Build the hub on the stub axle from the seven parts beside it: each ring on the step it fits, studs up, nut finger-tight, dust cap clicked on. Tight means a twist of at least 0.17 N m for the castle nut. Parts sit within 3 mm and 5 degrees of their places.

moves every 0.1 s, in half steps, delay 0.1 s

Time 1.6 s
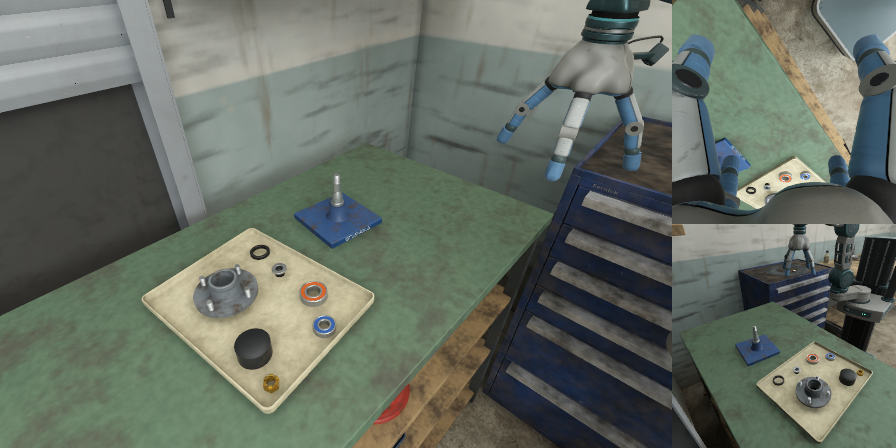C537 R591570390500600500445500417160t500407658i593500658m500593658r407500658e627526331

hold
B504500498
B514500494
B527500489
B539499484
B549499480
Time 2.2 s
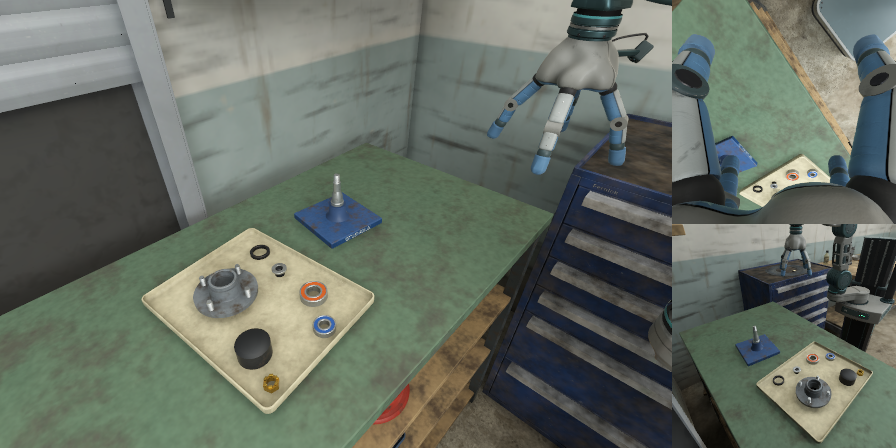C537 R585570398500600500442500418160t500407658i593500658m500593658r407500658e620526338

B556499478
B560499477
B561499475
R502500501 B558499476
B552499479
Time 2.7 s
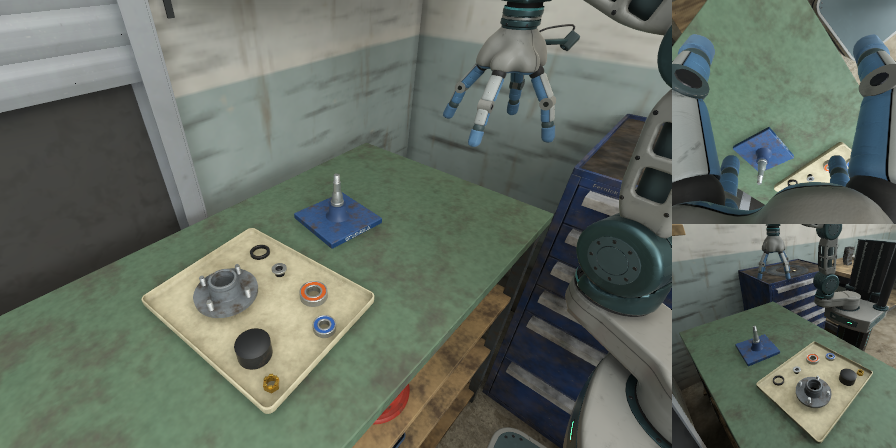C537 R570571424500600500435500424160t500407658i593500658m500593658r407500658e599526361

B543499483
R501498498 B531499488
B518500494
hold
hold
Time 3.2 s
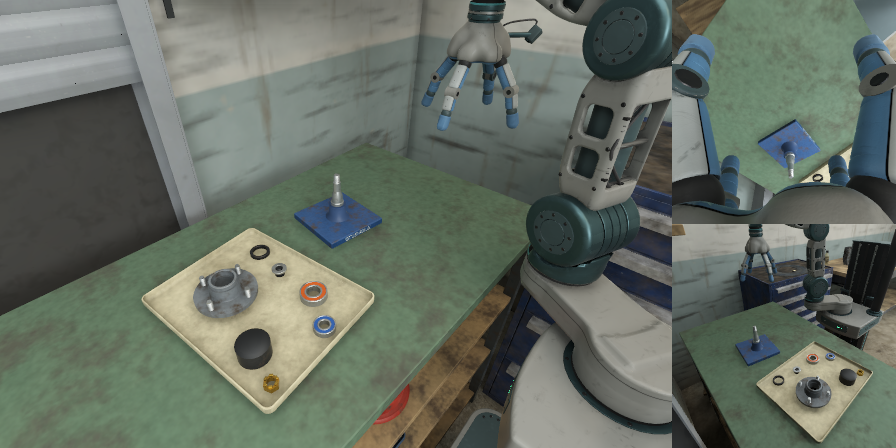C537 R564571435500600500432500426160t500407658i593500658m500593658r407500658e590526371

hold
hold
R470506490500506500500t500503500i497500500m500497500r503500500
R440510478500510500500t500512500i488500500m500488500r512500500
R413520469500512500500t500512500
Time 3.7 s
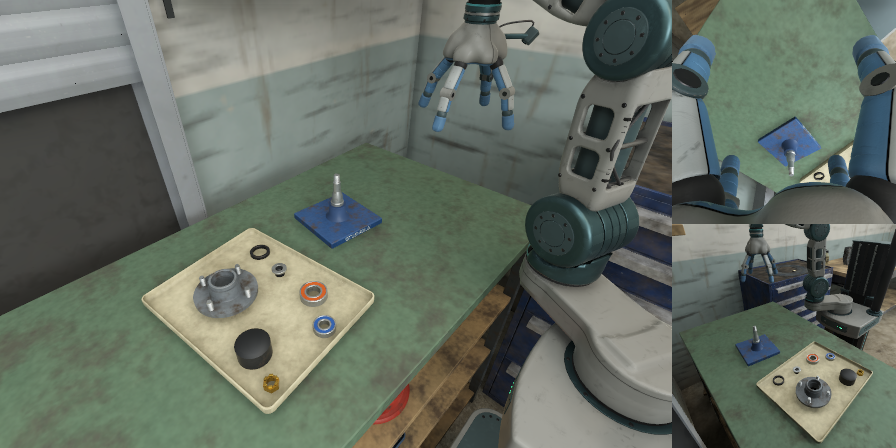C537 R558571433500600500430500429158t500412658i589500658m500589658r411500658e588526370

R406530467500512500500t500511499i489500499m500489499r511500499
R402536465500512500500t500511499i490500499m500490499r510500499
R398538464500512500500t500512500i489500500m500489500r511500500
R400538464500514500500t500513500i488500500m500488500r512500500
R400540464500514500500t500513500i488500500m500488500r512500500
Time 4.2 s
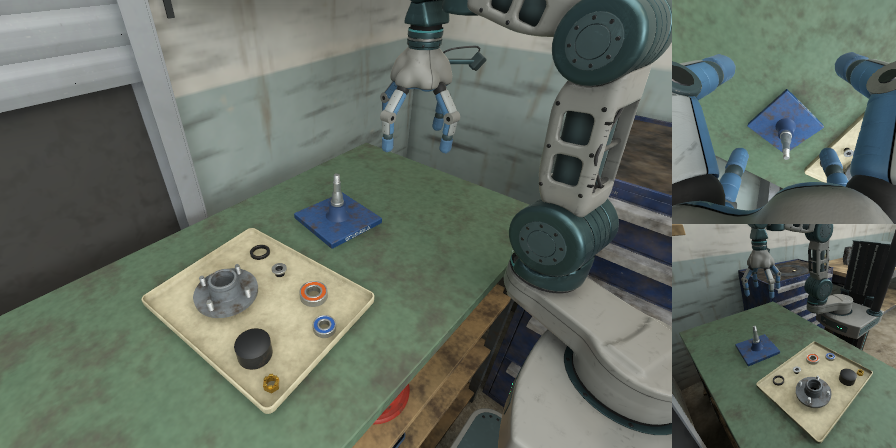C537 R532581424501600499421500438121t500432657i571500658m500571658r429500658e577526369

R400540464502512501500t500512500i488500500m500488500r512500500
R400540464502512501500t500512500i488500500m500488500r512500500
R402540465501512503500t500512500i488500500m500488500r512500500
R401542467499512502500t500512500i488500500m500488500r512500500
R401542467499512502500t500512500i488500500m500488500r512500500
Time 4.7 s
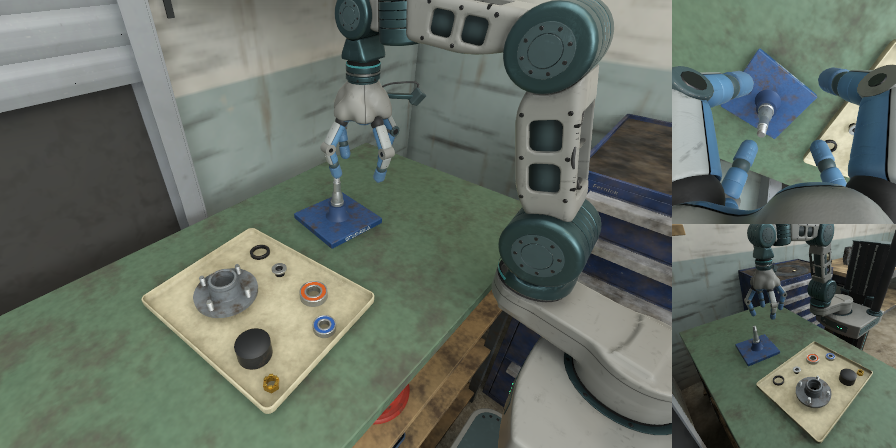C537 R505592415501600500415500448083t500451657i553500658m500553658r447500658e561528370

R402544465502512501500t500512500i488500500m500488500r512500500
R404546466502512501500t500512500i488500500m500488500r512500500
R404546466499512502500t500512500i488500500m500488500r512500500
R405548468499512502500t500505500i488500500m500488500r512500500
R405548468501512503500t500505500i493500500m500493500r507500500
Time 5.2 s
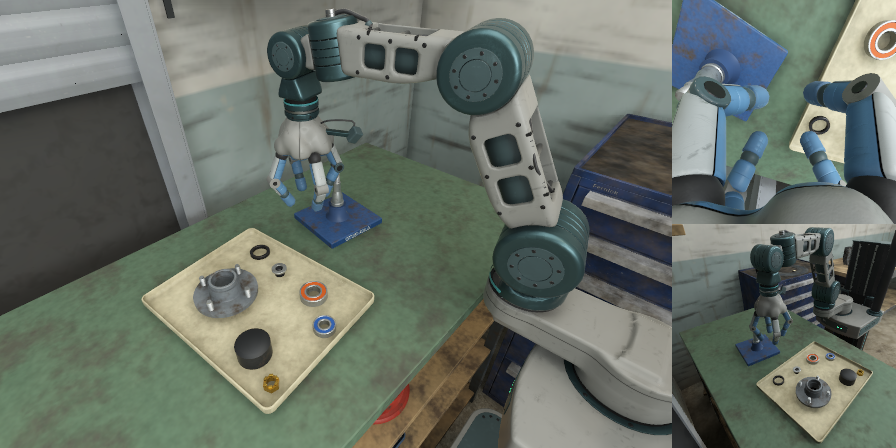C537 R479604406501600500409501458048t500469657i536500658m500536658r464500658e541536370

R407550469501512503500t500508497i489500496m500489496r511500496
R411550471501512503500t500502500i496500500m500496500r504500500
R427542477499512502500t500506498i488500496m500488496r512500496
R447532481499512502500t500497502i501500502m500501502r499500502
R473518491
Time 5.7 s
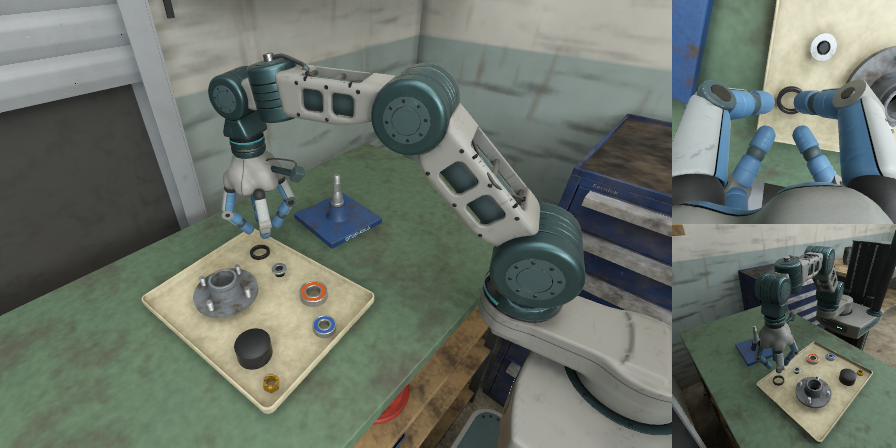C537 R458616398501600499405501469030t500475656i524500655m500524655r476500655e523548369

Rt500496501
hold
Ri501500500m500501500r499500500
R499502502
R499520502
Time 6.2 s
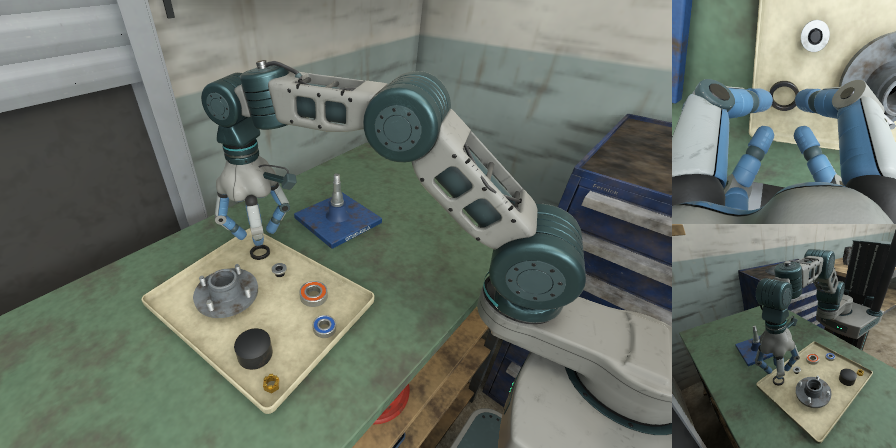C537 R457617398500600500405500470039t500471657i529500658m500529658r471500658e522549369

R502538501
R502546501
R500540500
R500530500
R500520500
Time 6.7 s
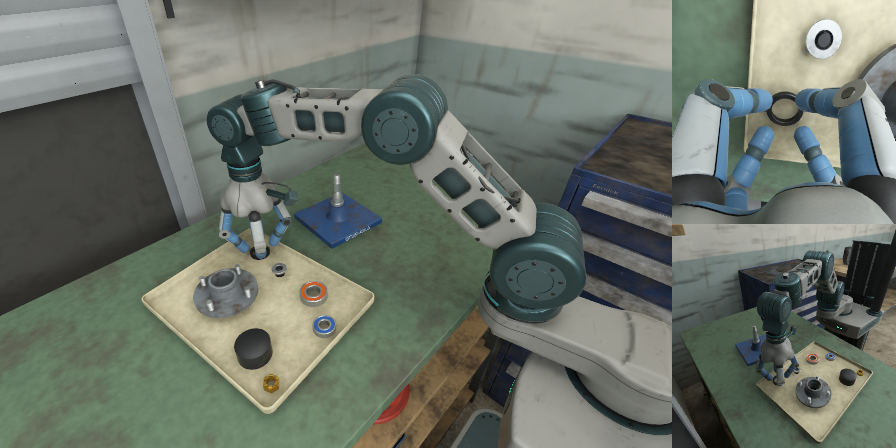C537 R457627398500600500405500470039t500471657i529500658m500529658r471500658e522550369

R502510501
hold
R500500500
hold
Rt500504500i495500500m500495500r505500500
hold
Rt500504500i495500500m500495500r505500500
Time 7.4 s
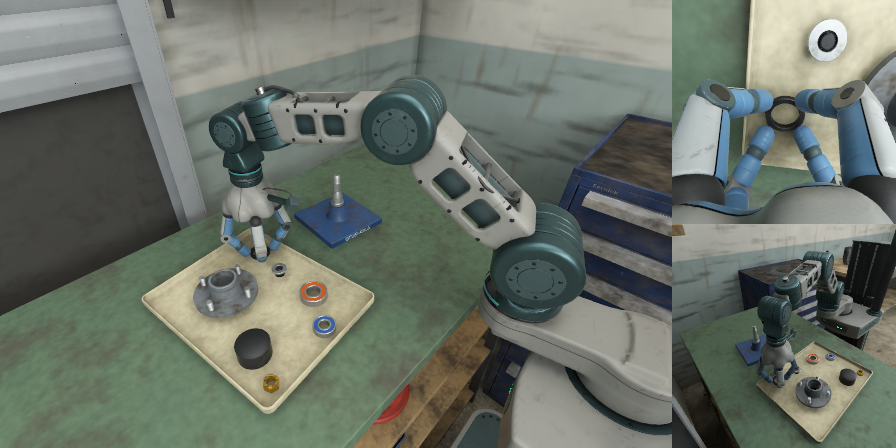C537 R457629398500600500405500470034t500474657i527500658m500527658r474500658e522550370

Rt500504500i500500499m500500499r500500499
Rt500504498i491500496m500491496r509500496
hold
Rt500504498i491500497m500491497r509500497
hold
Rt500503499i494500498m500494498r506500498
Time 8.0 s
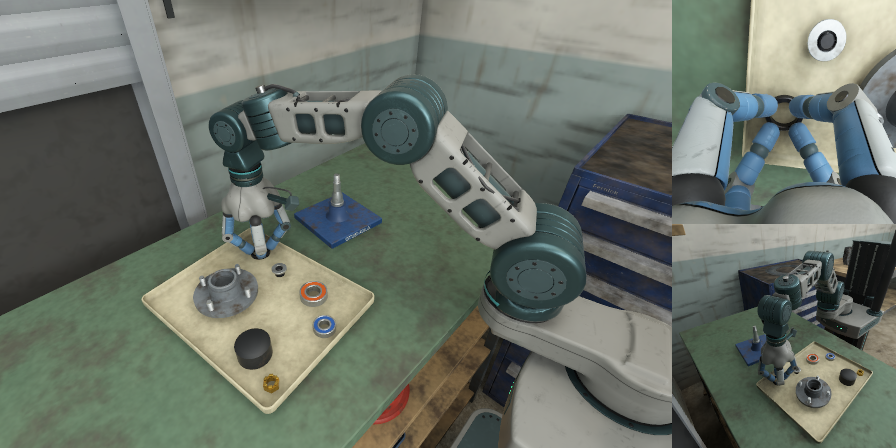C537 R457628398500600500405500470022t500480655i521500656m500521656r480500655e522550370

Ri493500497m500493497r507500497
Rt500503499i492500497m500492497r508500497
Ri491500496m500490496r509500496
Rt500504498i489500495m500489495r510500495
R500500500t500505498i488500495m500488495r512500495
R503476503t500506497i487500494m500487494r513500494
R508448507i486500493m500486493r514500493
R525426519t500507496i485500492m500485492r515500492
R544422530t500508496i483500492m500484492r516500492
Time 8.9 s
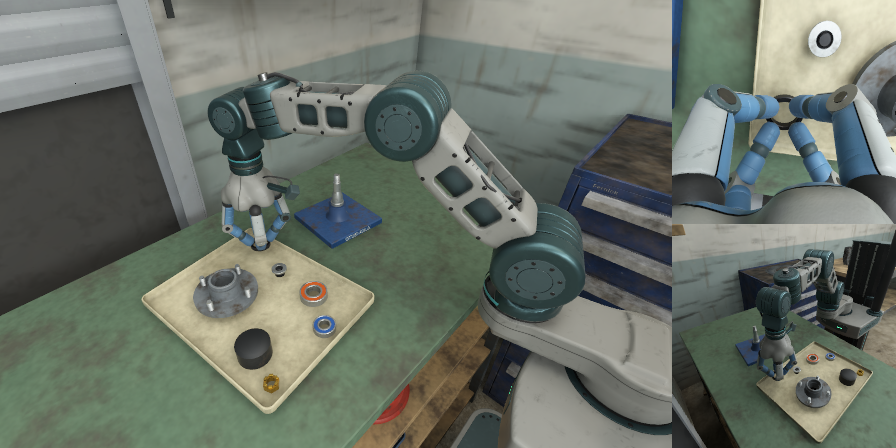C537 R459619400500600500405500469021t500480655i521500656m500520656r480500656e524547370

R556426542t500509496i482500491m500482491r517500491
R563434547i481500490m500481490r518500490
R568442551t500510495i480500489m500480489r519500490
R574448553t500511495i479500489m500479489r520500489
R575454556t500512494i478500488m500478488r521500488
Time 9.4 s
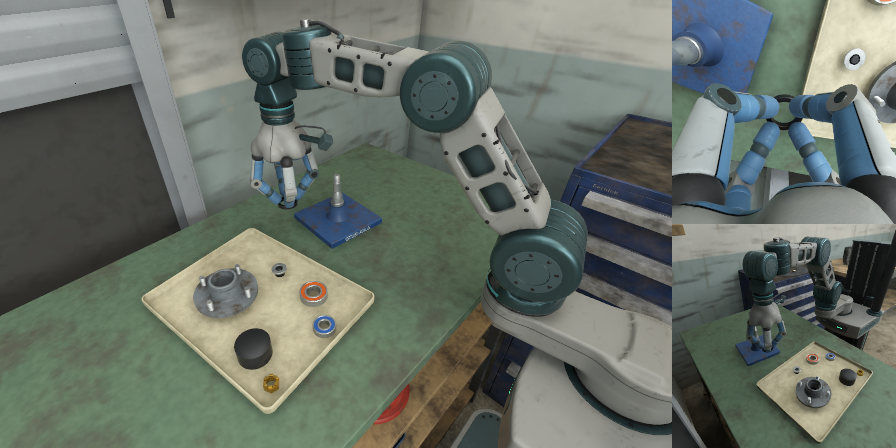C537 R476602413499600500405499470021t500480655i520500656m500520656r480500656e537539374

R576462556i477500487m500477487r523500487
R576468556501502498500t500513493i476500486m500476486r524500486
R575476554t500514493i475500485m500475485
R561490546t500515492i474500484m500474484r526500485
R544500535i473500484m500473484r527500484
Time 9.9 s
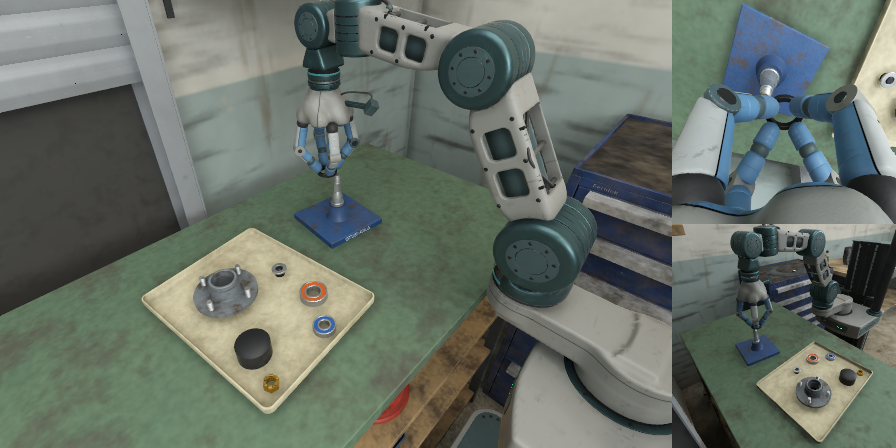C537 R496594427500600500405500470021t500480655i520500656m500520656r480500656e550535379

R523504518t500516491i472500482m500472482r528500483
R509502506500500500500t500517491i471500482m500471482r529500482
Rt500518490i470500481m500470481r530500481
Ri469500480m500469480r531500480
R499502497t500519489i468500479m500468479r531500479
R493514495t500520489i467500478m500467478r532500478
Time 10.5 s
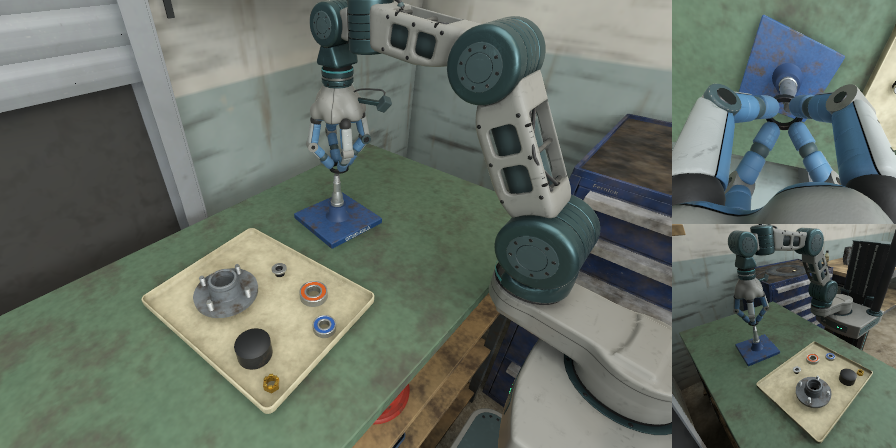C537 R499595429500600500405500470021t500480655i520500656m500520656r480500656e551534380

R492530493t500520488i466500477m500466477r533500477
R493548495t500521488i465500476m500465476r534500477
R497556497t500522487i464500475m500464475r535500475
R500560500
R500556500
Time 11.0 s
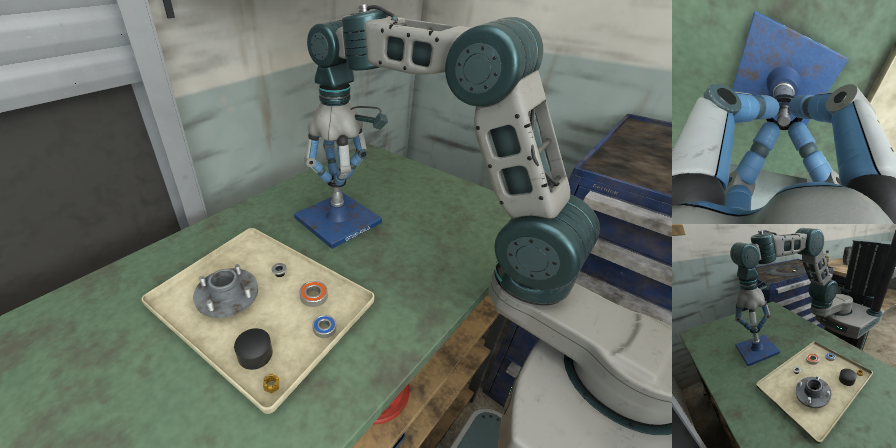C537 R497606428500600500405500470021t500480655i520500656m500520656r480500656e550535380

R500544500
R501532498
R502524501
R500518500
R500514500
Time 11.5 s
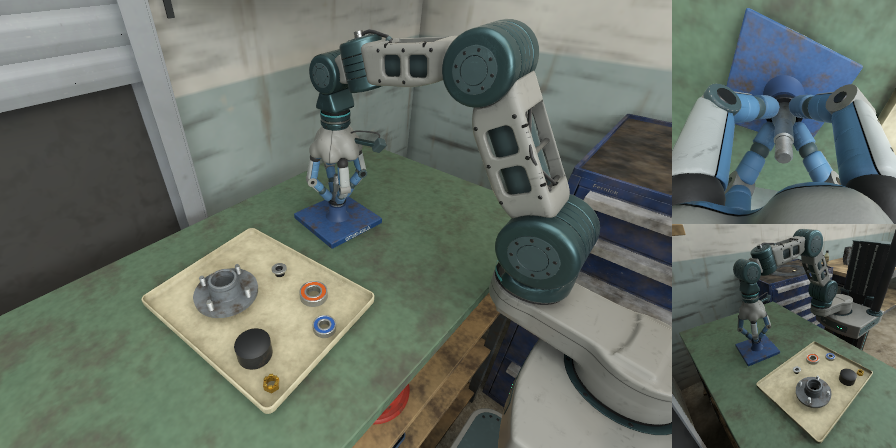C537 R497615428500600500405500470021t500480655i520500656m500520656r480500656e550536381

R500508500
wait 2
R500502500t500520488i467500477m500467477r533500478
Rt500510495i480500489m500481489r519500490
R500500500t500499501i498500499m500498499r501500499
Rt500495502i505500501m500505501r494500501
Rt500494503i506500502m500506502r493500502
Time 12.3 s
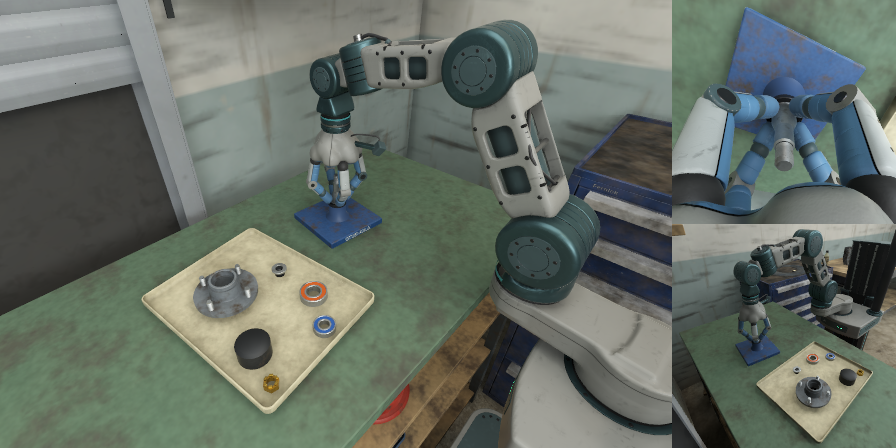C537 R497616428500600500405500470022t500479656i521500656m500520656r480500656e550536381

Rt500495502i506500502m500507502r493500502
R500494500t500498501i502500501m500503501r498500501
R500470500
R500440500t500495500i505500500m500505500r495500500
R501418498t500483500i517500500m500517500r483500500
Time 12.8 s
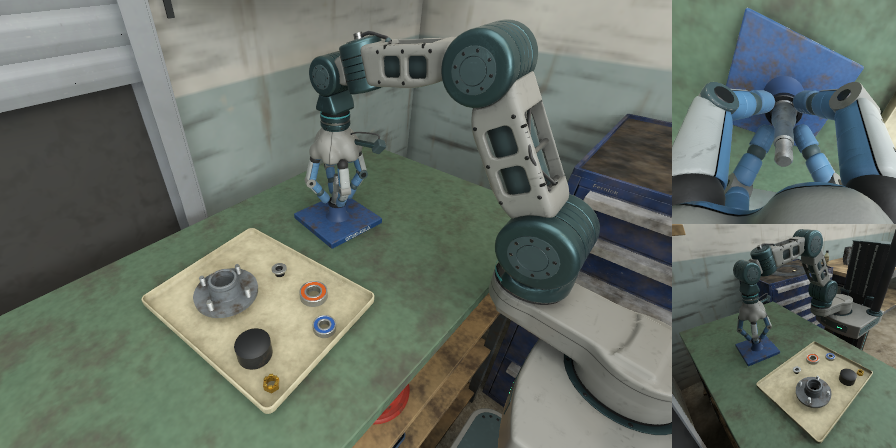C537 R497612428500600500405500470034t500474658i526500658m500526658r474500657e550535380

R500412496t500483500i517500500m500517500r483500500
R498430484
R494456465500502500500
R489486437
R486510412
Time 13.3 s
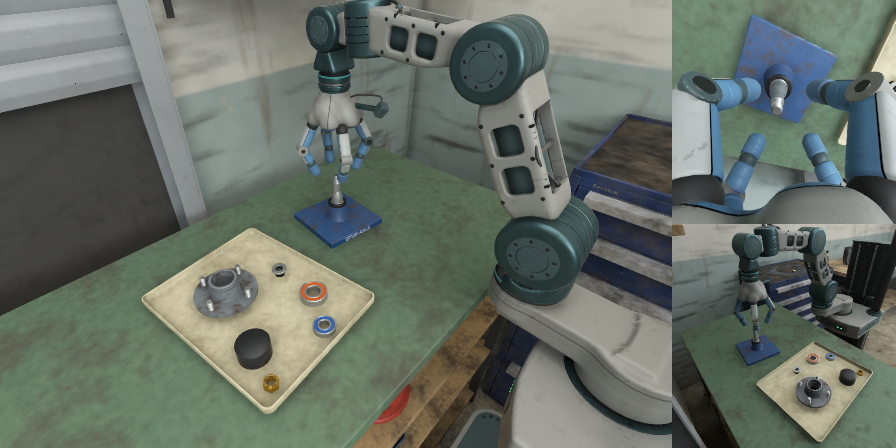C537 R497595423499600500404500471069t500456658i543500658m500544658r457500658e552532374

R484528401498502499500
R484538401
R483542403500502500500
R483546403500502500500
R485548403
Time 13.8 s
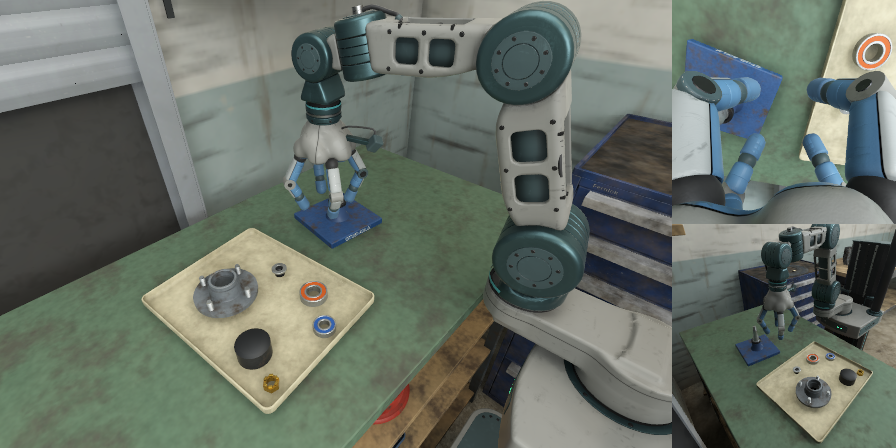C537 R492604397500600500404500473069t500456658i544500658m500544658r456500658e554528360

R484550405498502499500
R483550407
R486548412500502500500
R490540429
R491530447
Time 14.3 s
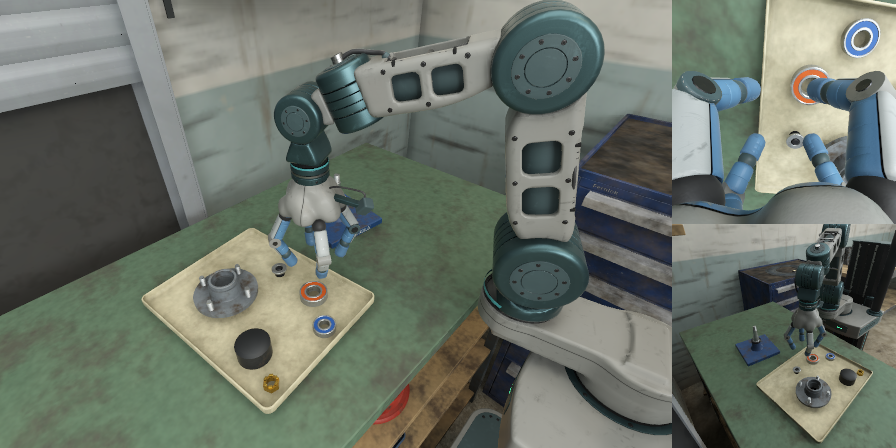C537 R488617372500600501403500475069t500456658i544500658m500544658r456500658e552527351

R494516472
hold
R502500501
hold
R500504500500504500500t500505500i495500500m500495500r505500500
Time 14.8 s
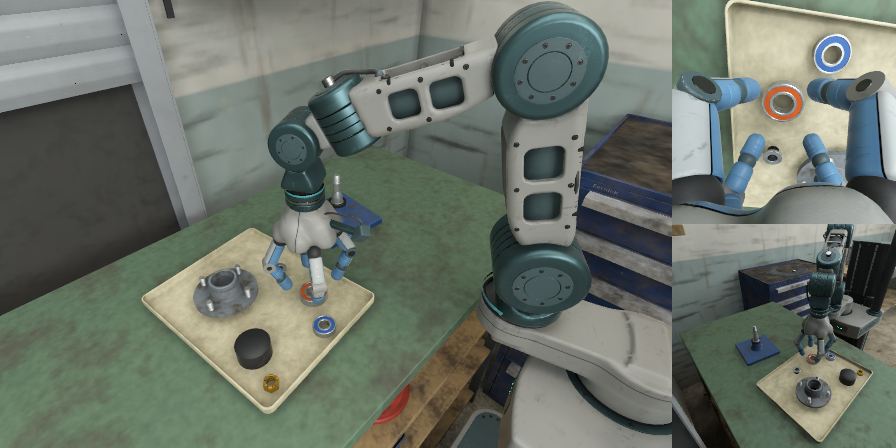C537 R487620367500600500403500475069t500456658i544500658m500544658r456500658e551527350

R501522503500512500500t500509498i488500497m500488497r511500498
R501540503500520500500t500504500i496500500m500496500r504500500
R502540501500516500500t500509497i487500496m500487496r513500496
R502528501t500499501i503500501m500503501r498500501
R502514501
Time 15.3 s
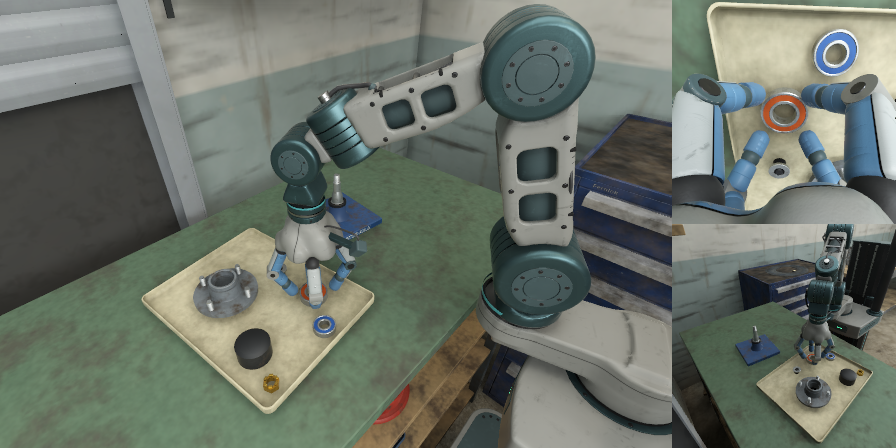C537 R487628367500600500401500485049t500465656i533500656m500533656r467500656e548528351

Ri507500502r493500502
Rt500498500
Ri501500500r499500500
Rt500506500i495500500m500495500r505500500
Rt500505500
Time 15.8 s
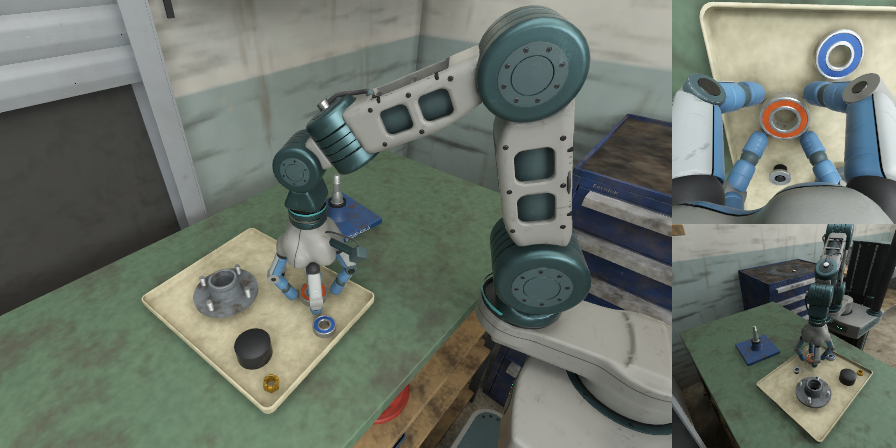C537 R487629368500600500401500485057t500462658i538500657m500538657r462500657e548528351

Rt500506500i495500500m500495500r505500500
Rt500506500i495500500m500495500r505500500
Rt500506500i495500500m500500499r505500500
Rt500504498i494500498m500494498r506500498
Rt500512494i482500492m500480492r518500492
Rt500519491i470500486m500469486r529500486
Rt500522490i467500483m500466483r532500483
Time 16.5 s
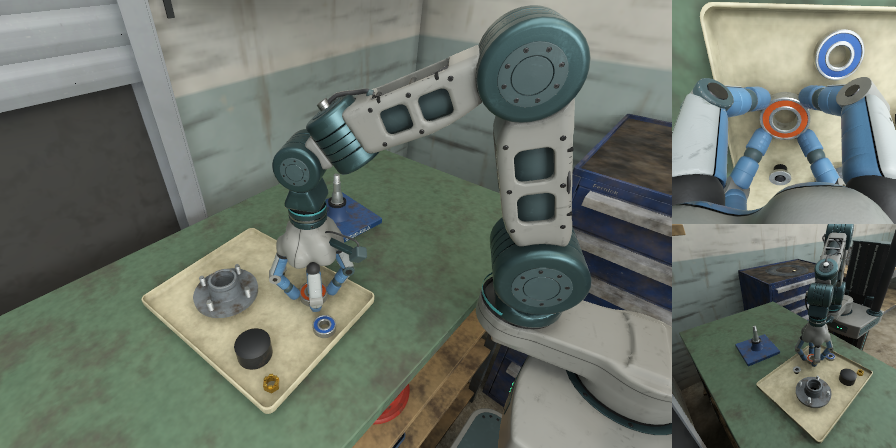C537 R487629368500600500401500485045t500469657i533500657m500534657r468500657e548528351

hold
hold
R501468507
R502438516e524492494
R507420542e527494502
R511420565e521496517
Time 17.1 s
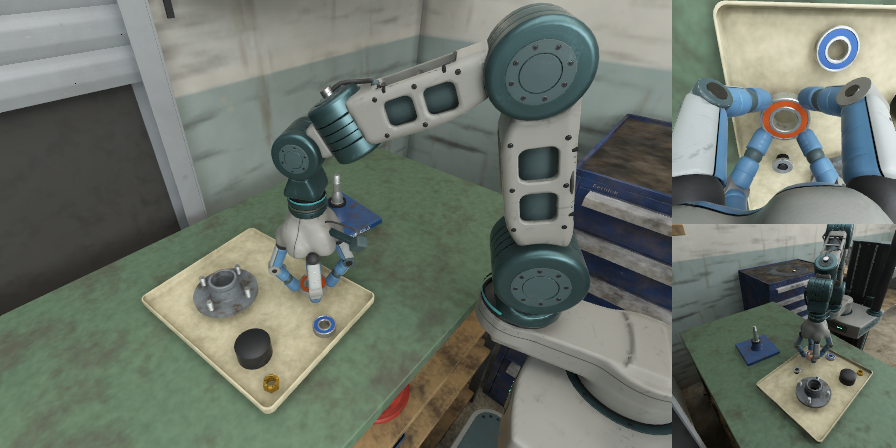C537 R487620370500600500401500485044t500470657i532500657m500533657r469500657e552527351

R515428586e514500529
R518438595
R518448600
R517454604
R518460606
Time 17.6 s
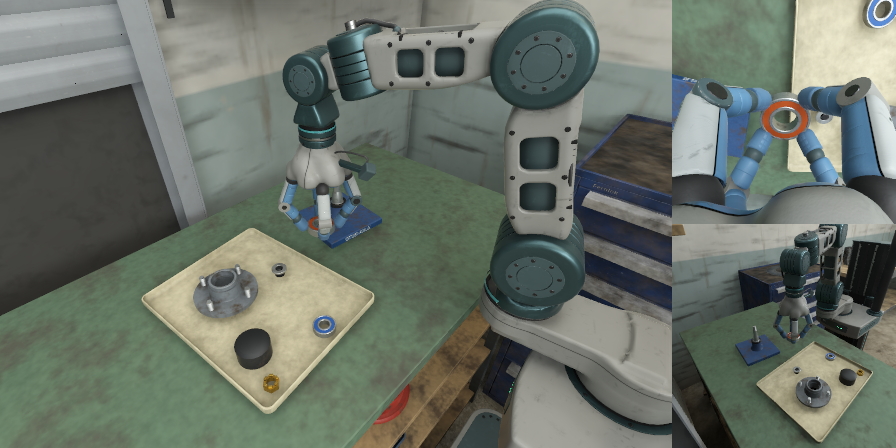C537 R492603394500600500401500485044t500470657i532500657m500533657r469500657e554528360

R518464606
R518472606
R519480604
R515492586
R511502565
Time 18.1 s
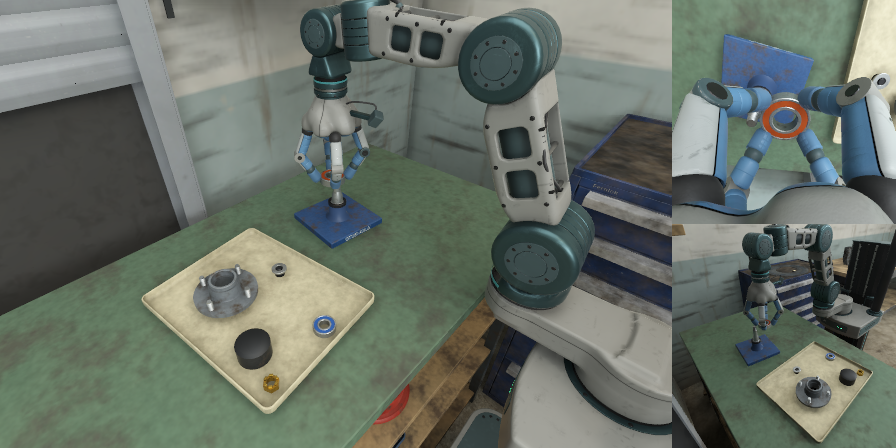C537 R497595422500600500401500485044t500470657i532500657m500533657r469500657e551533376

R506504535
hold
hold
hold
hold
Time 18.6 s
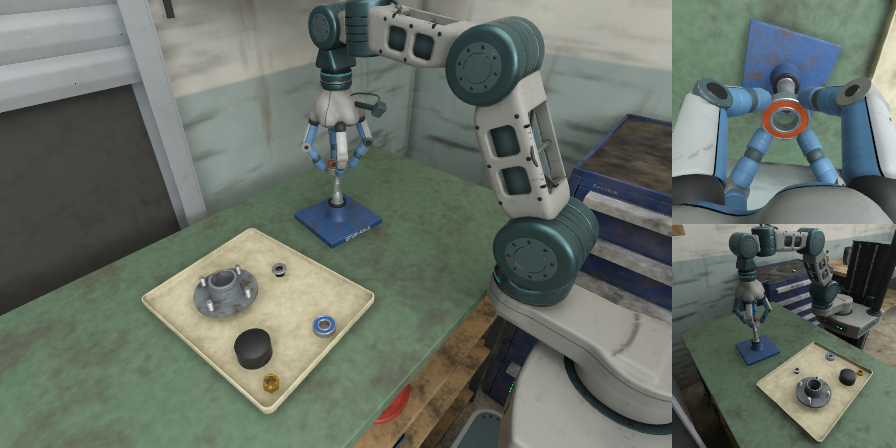C537 R498596428500600500401500485044t500470657i532500657m500533657r469500657e550534378

hold
R499522497
R499548497
R501564498
R500566500
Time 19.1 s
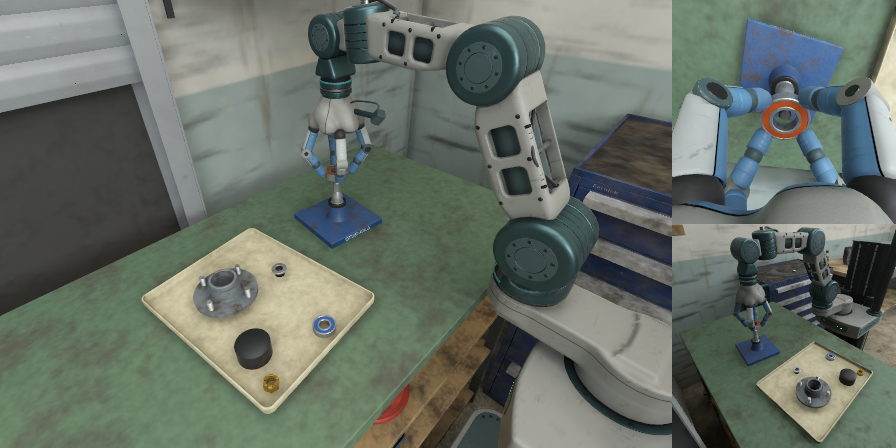C537 R498603428500600500401500485044t500470657i532500657m500533657r469500657e550534378

R500552500t500520491i468501483r531501484
R500538500i468501483r531501484
R500526500i468501483r531501484
R500522500i468501483r531501484
R501512498i468501483r531501484
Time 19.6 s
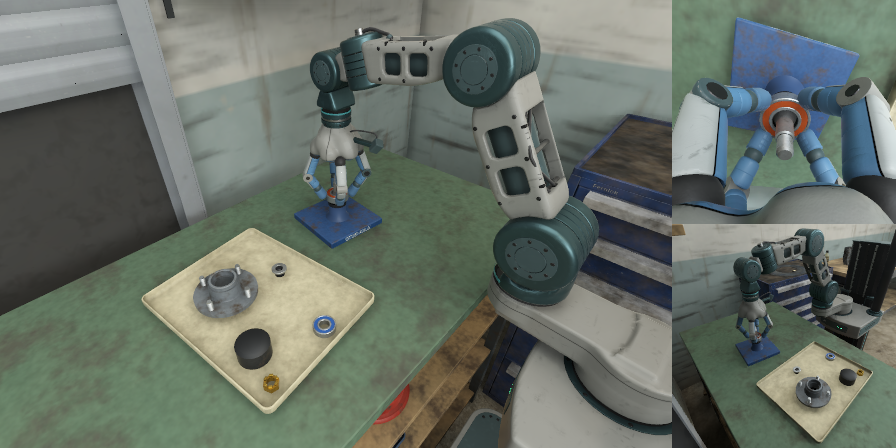C537 R498615428500600500401500485044t500470657i532500657m500533657r468500657e549535380

Ri468501483r531501484
Ri468501484r531501484
R500502500i468501484r531501484
Rt500516494i475501489m500474489r524501489
Rt500505498i491500497m500491497r509500497
R500500500t500499500i501500500m500501500r499500500
Rt500497500i503500500m500503500r497500500
Rt500496500i504500500m500504500r496500500
hold
Rt500497500
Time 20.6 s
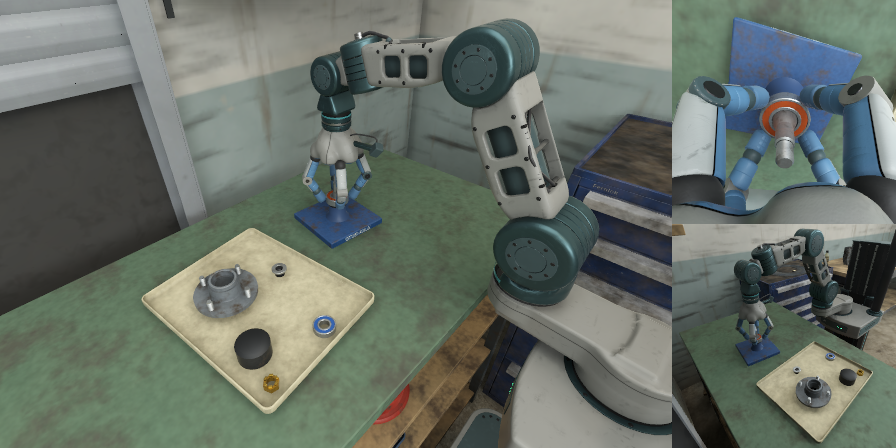C537 R498616428500600500401500485053t500465657i536500657m500537657r464500657e549535380

R500494500t500498500
R500468500t500498500i501500500r499500500
R500440500t500493500i506500500m500505500r493500500
R500424500500498500500t500491500i509500500m500508500r491500500
R499422497498496499500
